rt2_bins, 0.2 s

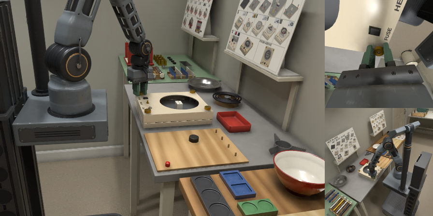R 318 184 74, 0 0 -100, -90 -43 0, 24. Base. Camera 178 -964 501, 19 90 -40, 98 -19 5

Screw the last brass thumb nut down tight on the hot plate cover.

0 128 128 128 129 128 40 255 128 128 128
